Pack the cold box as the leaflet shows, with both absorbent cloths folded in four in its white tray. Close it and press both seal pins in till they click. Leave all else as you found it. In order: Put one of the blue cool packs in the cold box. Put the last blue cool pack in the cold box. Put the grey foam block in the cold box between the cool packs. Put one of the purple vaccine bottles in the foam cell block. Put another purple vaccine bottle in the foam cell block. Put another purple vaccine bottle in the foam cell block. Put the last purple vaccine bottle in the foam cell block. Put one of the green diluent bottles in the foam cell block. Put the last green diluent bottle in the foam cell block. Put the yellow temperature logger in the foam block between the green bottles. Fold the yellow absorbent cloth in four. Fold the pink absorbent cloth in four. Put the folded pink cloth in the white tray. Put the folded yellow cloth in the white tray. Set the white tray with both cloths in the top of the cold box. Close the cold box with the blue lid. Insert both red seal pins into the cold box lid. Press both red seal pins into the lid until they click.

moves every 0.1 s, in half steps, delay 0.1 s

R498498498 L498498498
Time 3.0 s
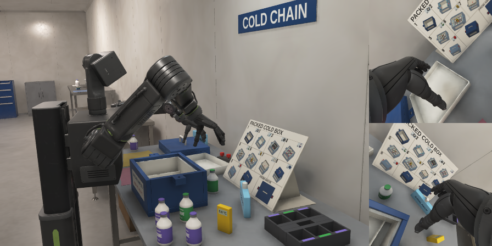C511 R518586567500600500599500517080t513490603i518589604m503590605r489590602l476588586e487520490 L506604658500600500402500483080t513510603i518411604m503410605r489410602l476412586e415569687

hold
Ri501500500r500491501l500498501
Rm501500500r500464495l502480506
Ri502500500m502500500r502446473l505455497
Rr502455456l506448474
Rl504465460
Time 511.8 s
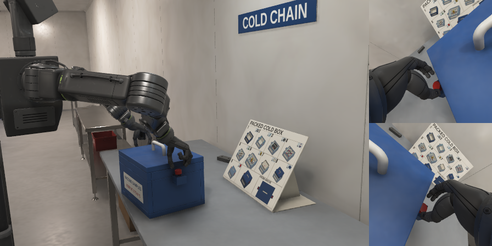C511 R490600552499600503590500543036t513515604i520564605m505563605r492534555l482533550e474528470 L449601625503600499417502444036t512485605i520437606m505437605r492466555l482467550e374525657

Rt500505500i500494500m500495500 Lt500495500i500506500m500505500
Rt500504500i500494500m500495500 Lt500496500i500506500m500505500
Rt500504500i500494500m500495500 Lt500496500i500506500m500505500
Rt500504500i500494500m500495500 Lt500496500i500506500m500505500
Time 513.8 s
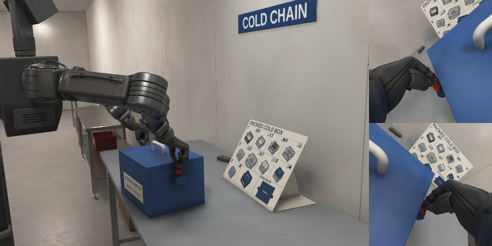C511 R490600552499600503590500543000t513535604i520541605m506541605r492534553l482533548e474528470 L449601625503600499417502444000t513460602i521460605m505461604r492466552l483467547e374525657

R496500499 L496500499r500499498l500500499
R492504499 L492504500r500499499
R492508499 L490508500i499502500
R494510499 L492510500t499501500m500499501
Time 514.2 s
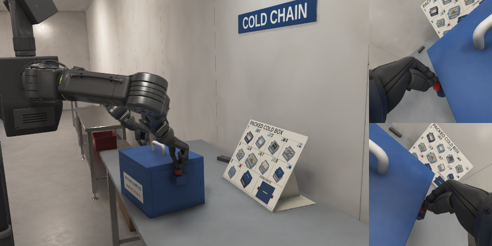C511 R490601552499600503590500543000t513535605i520542605m506542605r492535551l482533547e474528470 L448601625503600499417502444000t513461602i521458605m505461604r492466550l482466545e374526657

R496510499 L496508499
R498508498 L498508500i500501500m499498501r500500501
R500504498 L500506498l500500501
R501504496 L501504496
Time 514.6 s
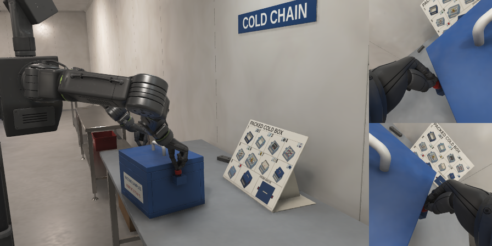C511 R490602552499600503590500543000t513535605i520542605m506541605r492535551l482533547e474529470 L448602625503600499417502444000t513462602i521459605m504461604r492465550l482466545e374527657

R503506496 L501506496t499501500
R502508498 L501508496
R500510498 L500512498
R500512498 L500514498t499501500i500499501
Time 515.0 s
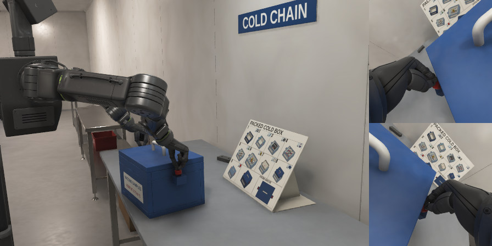C511 R490602552499600503590500543000t513535605i520541605m505540604r492535551l482533547e474530470 L448602625503600499417502444000t513462602i521459605m504461604r492465551l482466546e374527657

R500514498t501514494i498494497m499495497 L498516500
R500518498t503524488i496489495m498490494r500500499l500501499 L498516500
Rt504528485i495487494m498488493r500501498l500501498 L498516502i501499500
hold
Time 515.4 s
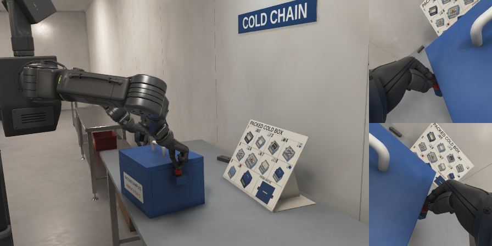C511 R490603552499600504590499543000t513537604i520540604m505540604r492535551l482533546e474530470 L448603625504600499417502444000t512462602i521459605m504461604r492465551l482466546e375527656

Rr500500498l500501498 Lt499501500m500497502
Rt502514493i497494497m499495497r500501498 Lm499497502
Rt501513494i497495498m499496498r500500499 Li501497501m499496502
Rt502514494m499495498 Lt499501499
Rt504525486i496489494m499490494
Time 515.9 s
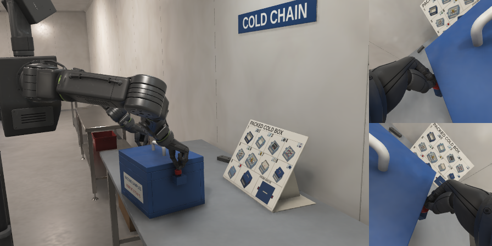C511 R490603552499600504590499543000t513537603i520539604m505539603r492536548l482535544e474530470 L448603625504600499417503444000t512463602i521461605m503462603r492465551l482466546e375528656

R501516494498502502500
R503516493t504524487r500501499
R504518491t504525486i497488494l500500499
R504518491498500502500 L498516502
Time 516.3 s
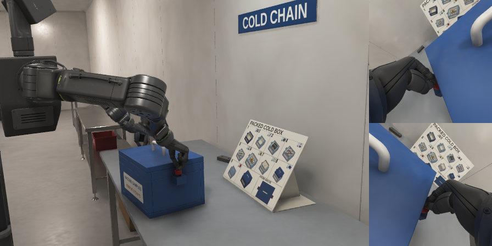C511 R490603552499600504590499543000t512538603i518539604m504539604r492536548l482535544e474530470 L448603625504600499417503444000t512463601i521460605m503461603r492465551l482466546e375528656

R503520493
R503522494 L498520502
R501524496
L498522502
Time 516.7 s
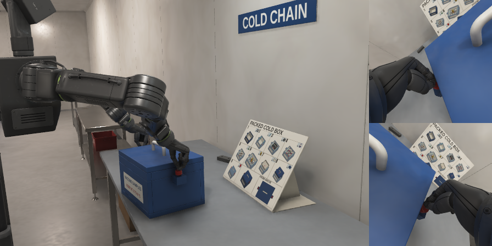C511 R491603552499600504590499543000t512538603i518538604m504539603r492536547l481535543e474530470 L448603625504600499417503444000t512463601i521460605m503461603r492465551l482466546e375528656

R501526496 L500522502499500504500
hold
Lt500501500
Lm499496503
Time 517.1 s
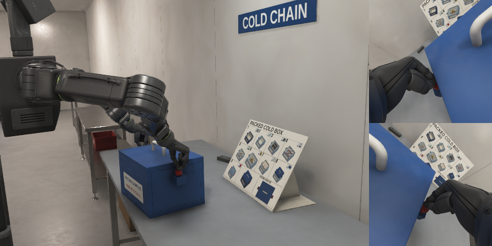C511 R490603552499600504590499543000t512538603i518538604m504539603r492536547l481535543e474530470 L449603625504600499417503445000t512463601i521460605m503462603r492465551l482466546e375528656

Li501497501
hold
L497522504
R502526498
L499522506
hold
R504526501 L499522508
L500522510
R504526503
hold
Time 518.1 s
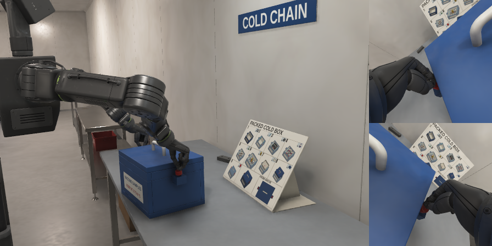C511 R491603552499600504590499543000t512538603i518538604m504539603r492536547l481535543e474530470 L449603625504600499417502445000t512463601i521460605m503462603r492465551l482466546e375528656

hold
R504522501
hold
Li501497501
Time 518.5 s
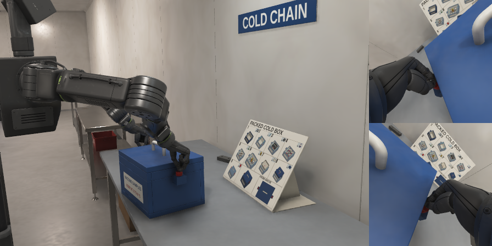C511 R491604552498600504590500543000t512539603i519539604m504539604r492536547l481535543e474531471 L449604625503600499417502445000t512464601i521460605m503462604r492465551l482466546e375528656

Lm500496502
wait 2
R502506498 L497508504e504496499
R500500498 L497500504i501498501
R496492497 L498494500
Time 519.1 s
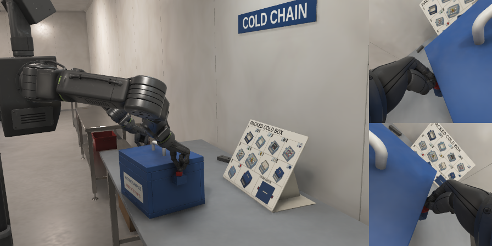C511 R491604552498600504590500543000t512539603i519539604m504539604r492536547l481535543e474531471 L449604625503600499417502445000t512464601i521460605m503461604r492465551l482466546e375528656

R492486499t504523487i497489494 L496488497t499501501
R490486500t503512493i499498498m500497497r500499501l500500501 Lt499506502i501494502m500493502r500500501l500500501
Rt501492500i502513501m501513501r500497503l500499503 L495490495t499516503i502484503m500485502r500501502l500501502
Rt501477502i501522501m501524502r500498507l501497505 Lt499522502i500479501m501478501r500502503l501501503
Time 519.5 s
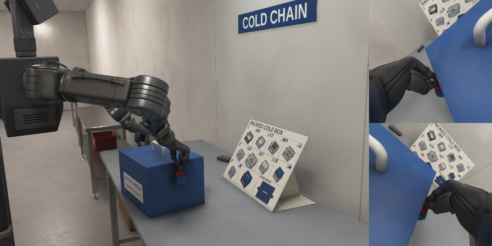C511 R490603552498600503590500543000t512539602i519543605m504542603r492535548l481535544e474530470 L449603625502600499417501444003t512469603i523453607m503453606r492466552l482467547e375526657

Rt500475503i501518501m501521502l501498506 Lt500518501i499482499m501481499r500501503
R498500500i500515500m501515501 Li499488499m501489499
Rt500491500r500500502 Lt501504500i498495498l500500501
Rr500500502
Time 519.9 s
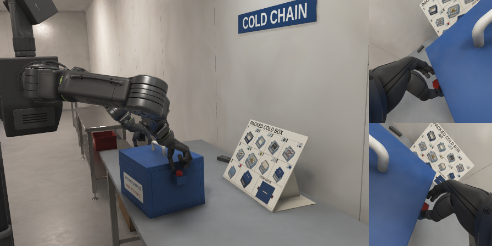C511 R490602552498600503590500543035t512516605i520563605m506563606r492534554l482533550e474530470 L449602625502600499417501444039t512486604i522435607m504435606r492467555l483467550e375526656

Rm500501500 Lm501500500
Lt500499501
Lt501499501m501501499
hold
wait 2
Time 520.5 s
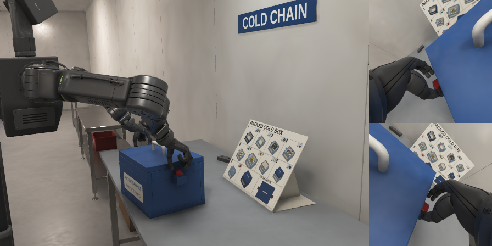C511 R490602552498600503590500543037t513515604i520564605m506564606r492534556l482533550e474530470 L449602625502600499417501444037t513486605i520436605m505436605r492467555l482467550e375526657

hold
R498508500 L498508498
R498516500e502502509 L498516498
R498524500 L498524500
R498524500 L498524500
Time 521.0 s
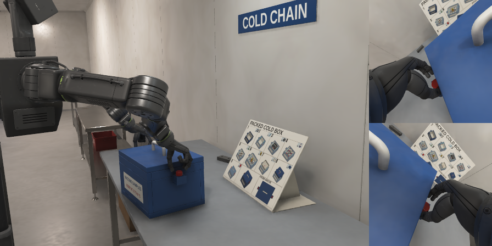C511 R490604552498600503590500543037t513515604i520564605m506564606r492534556l482533550e474530470 L449604625502600499417501444037t513486605i520436605m505436605r492467555l482467550e375527656

L498518500
R498508498
hold
hold
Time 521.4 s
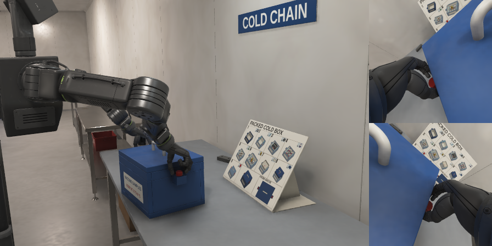C511 R490607552498600503590500543037t513515604i520564605m506564606r492534556l482533550e474531471 L449607625502600499417501445037t513486605i520436605m505436605r492467555l482467550e376529656

hold
R498500500
hold
hold
R498500500
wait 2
Rt500505500i500495500m500494500 Lt500495500i500505500m500505500
hold
Rt500505500i500495500m500494500 Lt500495500i500506500
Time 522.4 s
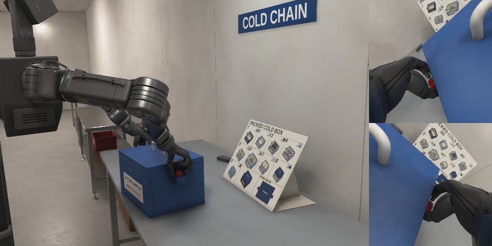C511 R490607552498600503590500543033t513516604i520562605m506562606r492534556l482533550e474532471 L449607625502600499417501444033t513484605i520438606m505438605r492467555l482467550e376529656

Rt500504500i500495500m500494500 Lt500495500i500506500m500505500
Rt500504500i500495500m500494500 Lt500495500i500506500m500505500
Ri500495500m500494500 Lt500495500i500506500
Rt500504500i500495500m500494499 Lt500495500i500506500m500505500
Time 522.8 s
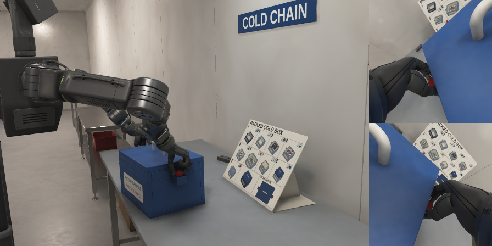C511 R490607552498600503590500543021t513521604i520556605m506555606r492534556l482533550e474532471 L449607625502600499417501444021t513479605i520445606m505444605r492467555l482467550e376529656

Rt500499500i500495500m500499499 Lt500500499i499506500m500505500
Ri500495500 L498500502t500497499i499502499m500501500
Rt500503500i499499500m499497499 Lt500491498i499503499m500502499r500499499l500500499
Rt500509498i499498499m499494498r500500498l500500499 L496500499t501489497i499503498r500500498l500500498
Rt500508499i499499499m500495499l500500498 L496498499t500489498m500502499r500500497l501500498
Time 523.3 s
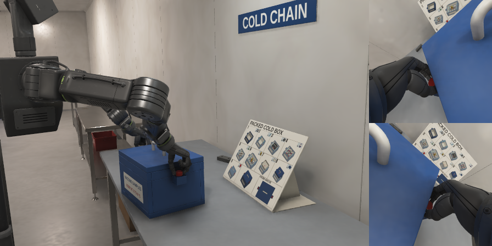C511 R490607552498600503590500543020t513521605i520552606m506554605r492534556l482533550e474532471 L449607625502600499417501445019t513478605i520448606m505446605r492467555l482467550e375529656

Rr500500497 Li499504499m500503499l501500498
Rt500505499i500497499l501500498 Lt500491498r500500498l501500498
Rr500500498 Li499505499r500500498l500500498
Rr500500498l500501498
Lr500500498l500499498
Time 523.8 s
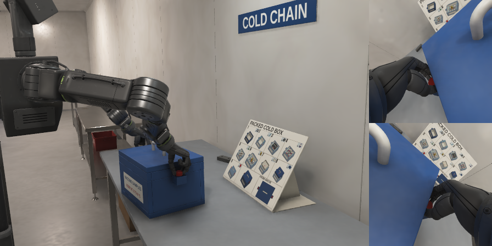C511 R490607552498600503590500543018t513522605i520553605m506554606r492534552l483533547e474532471 L449607625502600499417501445018t513477605i520447606m505446605r492467551l482467546e375529656

hold
Rr499501499
R496498499
R496496499 L498496500r499499499l500499499
R496494499 L498494500
R498492500 L498492500
hold
Rt500507498i499497499r500500499l500500499 Lm500504498r500499499
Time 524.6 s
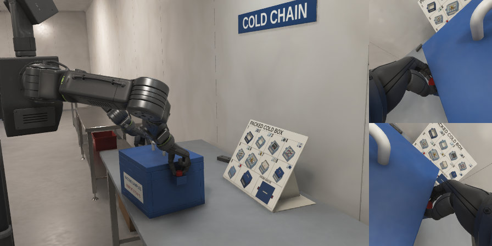C511 R490607552498600503590500543018t513522605i520553605m506554606r491535551l482534546e474531471 L449607625502600499417501444018t513477605i520447606m505446606r491466549l482466544e375529656

R496494499t501508498m499495498
Ri499497499r500501498l500501499 L496494499
hold
Rl501501499
R496496499t500504499i500498500m500497499 Lt500496499i500502499m500502499
R496500499t501500500i501500500m501500500r500499501l500499500 L496498499t500501500i500501500m500501500
Rt500499500i500501500m500501500 L498500500i500499500m500499500
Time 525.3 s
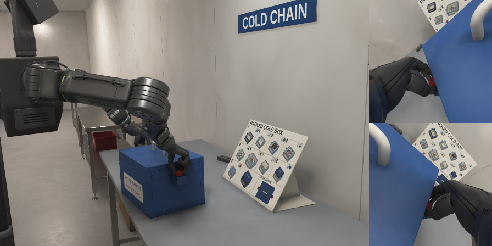C511 R490607552498600503590500543018t513522605i520553606m505554606r491536549l482535544e474531471 L449606625502600499417501444018t513477605i520447606m506445605r492465548l482465544e375529656

Rt500498500i500502500m500502500 Lt500502500i500498500m500498500
R498500500t500498500i499503500m500502500 Lt500502500i500497500m500497500
Rt500497500i500503500m500503500 Lt500503500i500497500m500497500
Rt500492500i500509500m500509499r500500502l500500501 Lt500507500i500491500m500492500r500501502l500501502
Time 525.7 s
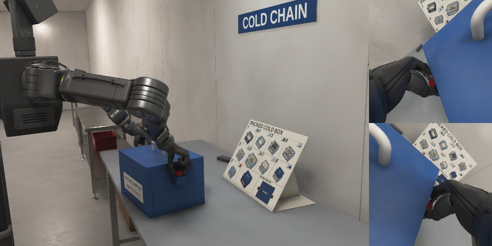C511 R490607552498600503590500543023t513520605i520555606m505556607r491535550l481534545e474532471 L449607625502600499417501444023t513480605i520444606m506443606r492465548l482465544e375529656

Rt500491500i500511500m500511499l501499503 Lt500508500i499489500m500491500r500502503l500501503
Rt500494500m500508499l501500503 Lr500501505
Rr500500502
R498498498l500500502 Lr500500502l500500501
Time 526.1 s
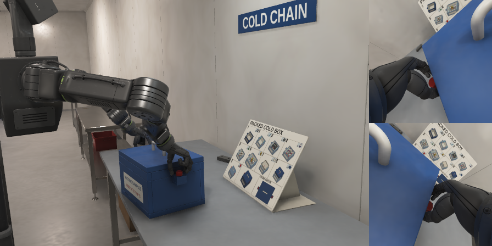C511 R490607553498600503590500543041t513512605i520566606m505567605r491535552l482533547e474532471 L449607625502600499417501444040t513487605i520434606m506434606r492467552l482467547e375529656

Rr500500502 Lr500500502l500500501
R498498498 Ll500500501
Rr500500502l500500501 Lr500500502l500500501
Ll500500501
Ll501500501
Rr500499501l501500501 Ll501501502
L496498499l501500501
R498492498 L496492501l500500501
R499484496 L496484501
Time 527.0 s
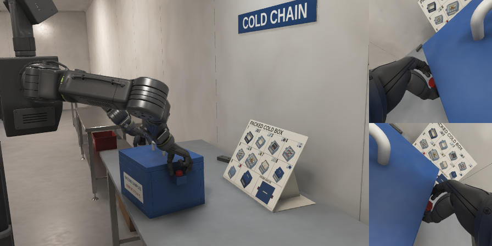C511 R490607552498600503590500543042t513512605i520567606m505567605r491534555l482533550e474532471 L449607625502600499417501444042t513488605i519433606m506434606r492467555l482467550e375529656

R499474494 L495474503
R501466492t500497500i500503500m500503500 L495466507t500502500i500498500m500497500
R504456489t500492500i500508500m500508500 L492456511t500508500i500492500m500492500e487474506
R507448485t500487500i500513500m500513500 L490450512t500513500i500487500m500487500e480468508
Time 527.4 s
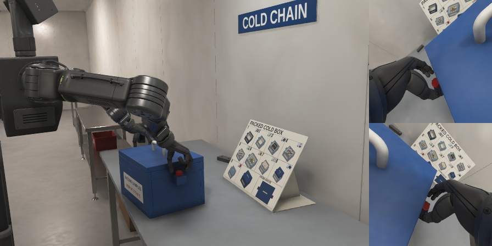C511 R490603552498600503590500543043t513512605i520567606m505567605r491534556l482533550e474530470 L448603626502600499417501444043t513488605i519433606m506433606r492467555l482467550e374527657

R508440479t500483500i500517500m500517500 L486440518t500517499i500483499m500483499e474464509
R511432474t500484498i500513499m500516499 L483432523t500516498i500487499m500484499e465462512
R512426468i500509498 L478426528i500490498
R511424461498498500500m500505500 L474424532500502500500
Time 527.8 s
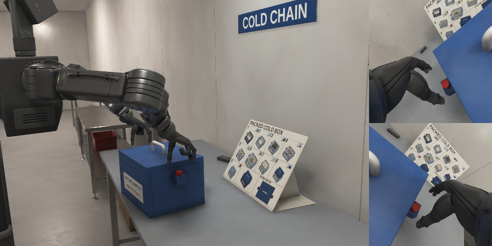C511 R492594549498600503590500543079t513494605i520586605m505585606r491534556l482533550e473525465 L446594629502600499417501444077t513505604i520415605m506416605r492467555l482467550e369521658

R507422454498496500500 L465422534502504500500
R504422448498496500500t500499500 L456422537502506502500
R503420443498494498500 L450422539502506502500
R501422441496494497500 L448422541502506502500
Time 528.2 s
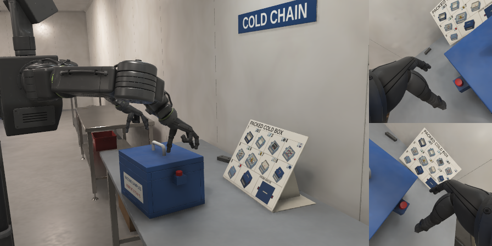C511 R494581542499600503590500544080t513489603i520585606m505590605r491534556l482533550e469519456 L441581635502600499416501446080t513510603i519412605m506411605r492467555l482467550e358516660

R501422441496494497500 L448422539502506502500
R503426442496494499500 L450424539502506502500
R501436451 L457436533500506502500
R501450462498496500500 L467450526
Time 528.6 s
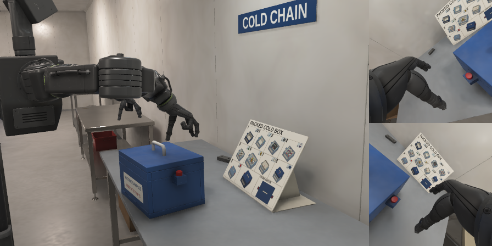C511 R495568532500600501588499547080t513489603i520585606m505590605r491534556l482533550e462516445 L433569641501600500414501449080t513510603i519412605m506411605r492467555l482467550e343513660

R500468478 L479468514500504502500
hold
hold
hold
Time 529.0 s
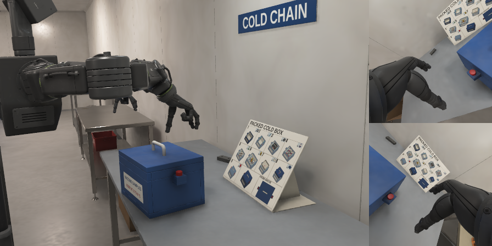C511 R495562527500600500587500549080t513489603i520585606m505590605r491534556l482533550e458516441 L429562645500600500413500451080t513510603i519412605m506411605r492467555l482467550e336513660

R498500498
hold
hold
hold
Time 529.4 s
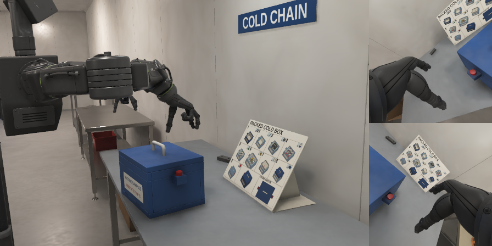C511 R495562527500600500587500549080t513489603i520585606m505590605r491534556l482533550e458516441 L429562645500600500413500451080t513510603i519412605m506411605r492467555l482467550e336513660

hold
hold
hold
hold
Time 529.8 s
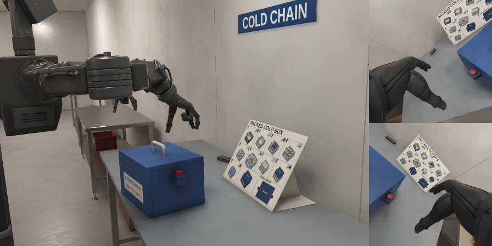C511 R495562527500600500587500549080t513489603i520585606m505590605r491534556l482533550e458516441 L429562645500600500413500451080t513510603i519412605m506411605r492467555l482467550e336513660

hold
hold
hold
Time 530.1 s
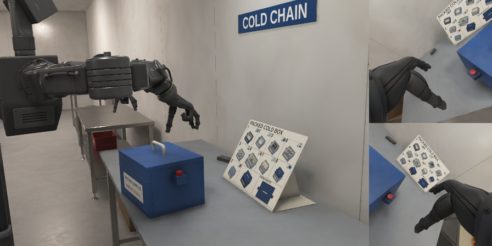C511 R495562527500600500587500549080t513489603i520585606m505590605r491534556l482533550e458516441 L429562645500600500413500451080t513510603i519412605m506411605r492467555l482467550e336513660

hold
hold
hold
hold
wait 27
done
